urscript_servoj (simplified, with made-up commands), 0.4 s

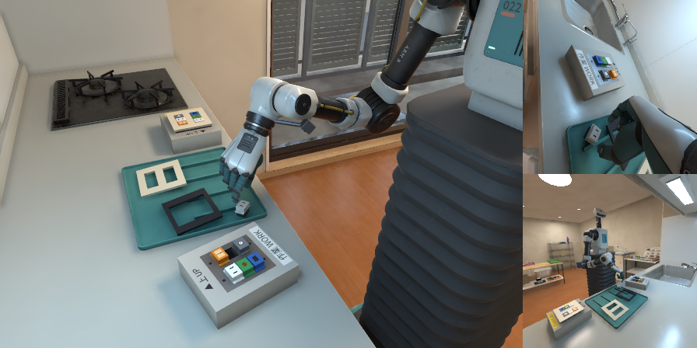R joints 2 19 115 28 -78 -29, 445 -279 74, 10 -16 -98, 82 57 -1, 27, tips 15 18 125, 15 75 125, 6 44 74, -10 40 66, -22 39 59. Torso joints 439. Base. Camera 768 357 616, -42 -71 -57, -86 51 0
servoj([0.0325, 0.3274, 2.0007, 0.4881, -1.3561, -0.5131])
rq_move(184)
set_thumb([0.015, 0.018, 0.125])
set_index([0.015, 0.075, 0.125])
set_middle([0.006, 0.044, 0.074])
set_ring([-0.010, 0.040, 0.066])
set_little([-0.022, 0.039, 0.059])
set_torso([0.439])
set_base([0.000, 0.000, 0.0000])

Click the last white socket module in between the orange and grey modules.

servoj([0.0074, 0.3184, 1.9575, 0.4902, -1.2888, -0.5400])
rq_move(183)
set_thumb([0.015, 0.018, 0.124])
set_little([-0.021, 0.039, 0.059])
set_base([0.000, 0.000, 0.0001])
